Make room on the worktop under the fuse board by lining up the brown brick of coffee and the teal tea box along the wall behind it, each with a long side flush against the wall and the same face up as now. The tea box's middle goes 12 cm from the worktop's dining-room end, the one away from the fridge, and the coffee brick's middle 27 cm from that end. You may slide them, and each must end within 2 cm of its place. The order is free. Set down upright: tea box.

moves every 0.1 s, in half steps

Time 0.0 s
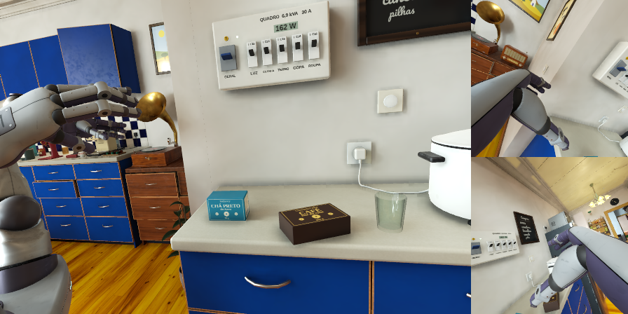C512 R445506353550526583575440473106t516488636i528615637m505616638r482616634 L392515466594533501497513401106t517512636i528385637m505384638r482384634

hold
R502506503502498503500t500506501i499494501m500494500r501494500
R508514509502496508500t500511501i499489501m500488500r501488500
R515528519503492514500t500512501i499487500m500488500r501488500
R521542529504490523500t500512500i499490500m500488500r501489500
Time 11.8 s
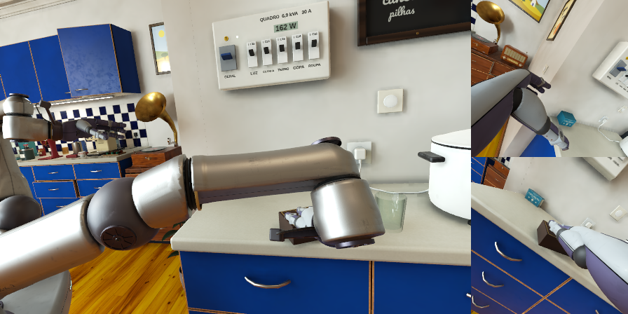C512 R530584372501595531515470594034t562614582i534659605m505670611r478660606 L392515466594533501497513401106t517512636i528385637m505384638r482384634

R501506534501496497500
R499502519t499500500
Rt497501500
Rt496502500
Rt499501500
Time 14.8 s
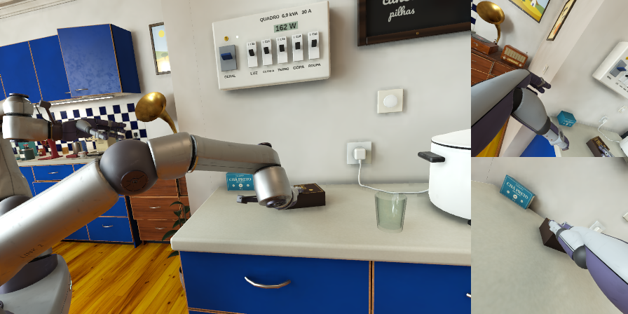C512 R525590429510594533536465586033t561614582i533657606m505670610r478660606 L392515466594533501497513401106t517512636i528385637m505384638r482384634

R486516572493506504500i500498503
R485516575491506505500m500494507
R487516574491506505500i500498503
R487516574493506504500m500493507
R487516574493506504500i500498503m500495505
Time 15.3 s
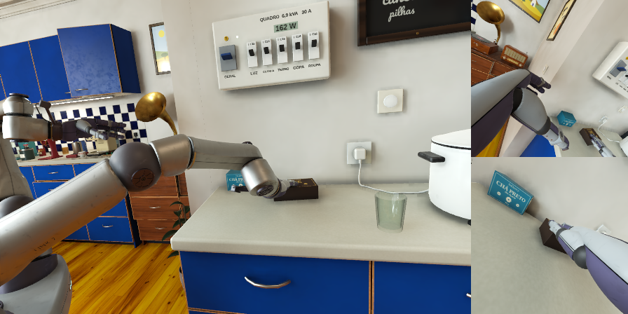C512 R523590447513594532543465583033t561614582i533657607m506669611r478660607 L392515466594533501497513401106t517512636i528385637m506384638r482384634

R485516575491506505500m500495506
R484516573491506505500i500499502
R481516573493506504500i500500501m500495506
R473518566493504504500m500496505r500497504
R463516556494504506500m500496504
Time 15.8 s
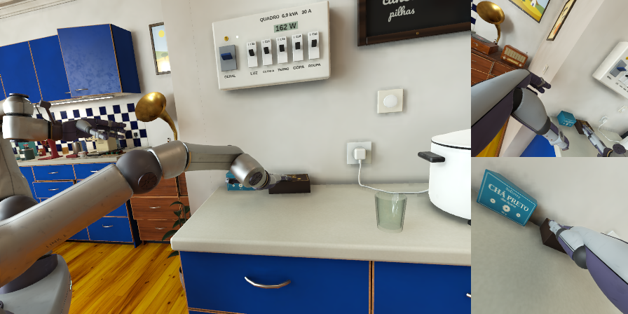C512 R520590465516594531549465580034t561614582i533658606m506670611r478660606 L392515466594533501497513401106t517512636i528385637m505384638r482384634

R455516539i500500499m500495505
R457516526m500494506r501494506
R464516518m500495505r501494507
R470516512i500501499r501495505
R477516508i500501498m500495506r500497502
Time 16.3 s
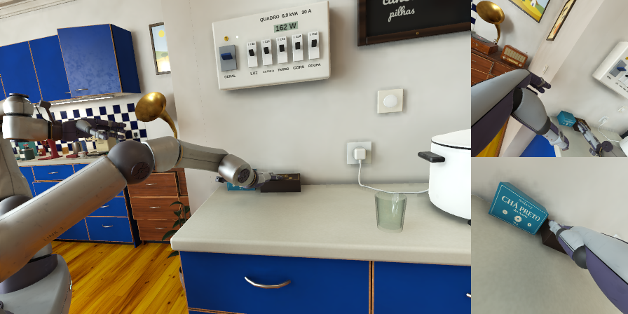C512 R512590471516594531551465579034t561614582i534659605m506669611r478660607 L392515466594533501496513401106t517512636i528385637m505384638r482384634

R485516506m500494507
Rm500495506
Rm500495506r501496504
R491512505
R491500505r500497503
R490486503
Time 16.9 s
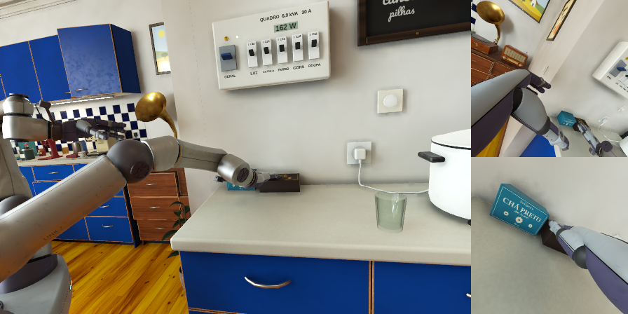C512 R512590471515594531551465579034t561614582i534660604m506669612r478658607 L392515466594533501497513401106t517512636i528385637m506384638r482384634

R489472497
R489460488m500498502r500499502
R480458468m500502497r500501500
R467466445m500504495
R457468428m500504495r500503497
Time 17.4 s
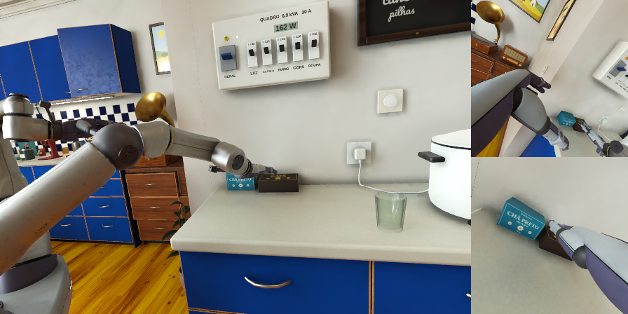C512 R507581464514595529550468581033t561614582i534660604m506668613r478658609 L392515466594533501496513401106t517512636i528385637m506384638r482384634

R451468417498500501500r500503497
R453470416
R457474423
R467480443
R478486462
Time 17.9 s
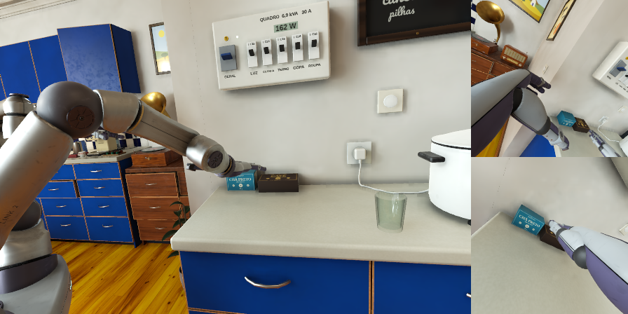C512 R495573444514595529550468581034t561614582i534660604m506670611r478661606 L392515466594533501496513401106t517512636i528385637m505384638r482384634

R490494483
R497498495
hold
hold
Ri500499501
R500500500t511492505i499493508m500498503
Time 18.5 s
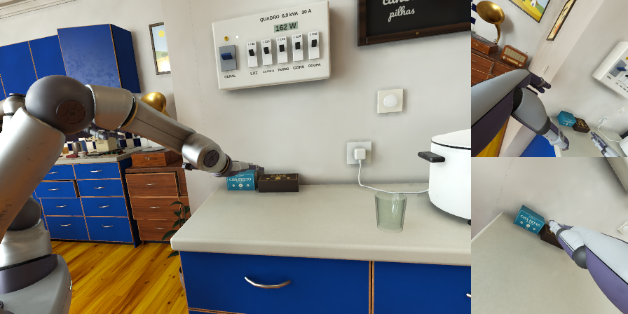C512 R494572442513595528550469581034t561614582i534660604m506670611r478661606 L392515466594533501497513401106t517512636i528385637m506384638r482384634

Rt524465523i498485516m500486514r501493507
Rt515432542i496470525m500472521r502479518
Rt478408549i496469522m500459521r503469522
Rt435408533i497471516m500460514r504465519
Rt445439514m500474506
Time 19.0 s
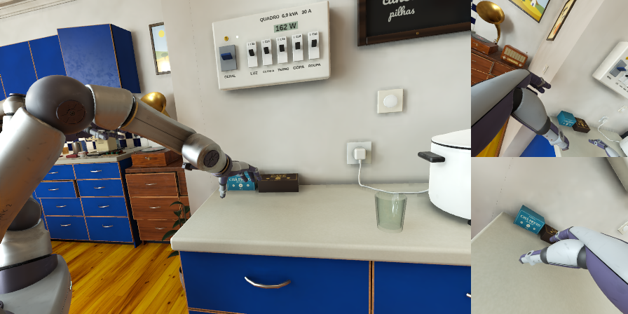C512 R493572442513595528550469581089t554520637i529623634m506628636r481629629 L392515466594533501497513401106t517512636i528385637m506384638r482384634

Rt464469499r501487505
Rt487488497
hold
Rr500499500
Rt499499500
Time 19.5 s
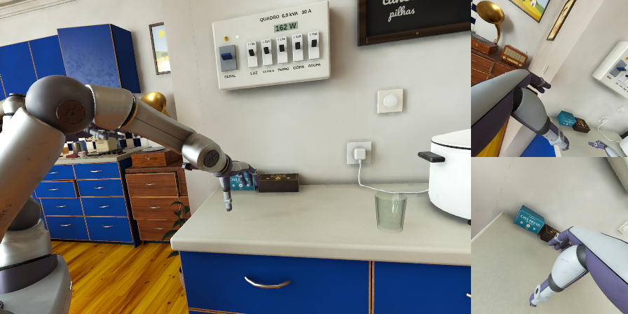C512 R494572442513595528550469581106t517488636i528615637m505616638r482616634 L392515466594533501497513401106t517512636i528385637m506384638r482384634

hold
hold
hold
hold
hold
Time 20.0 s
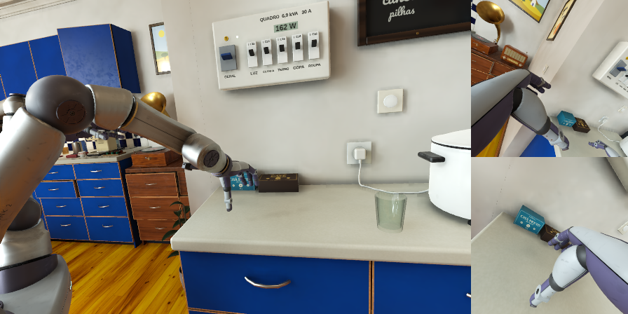C512 R494572442513595528550469581106t517488636i528615637m506616638r482616634 L392515466594533501497513401106t517512636i528385637m505384638r482384634

hold
hold
hold
hold
hold
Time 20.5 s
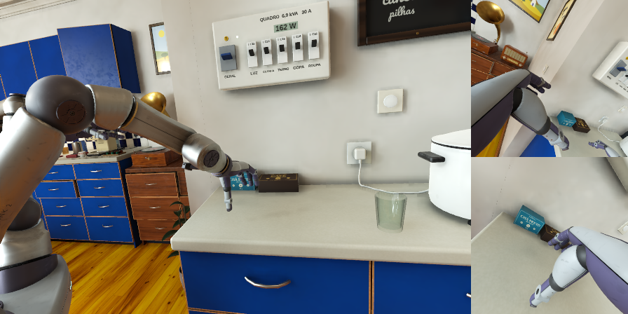C512 R494572442513595528550469581106t517488636i528615637m505616638r482616634 L392515466594533501497513401106t517512636i528385637m505384638r482384634

done
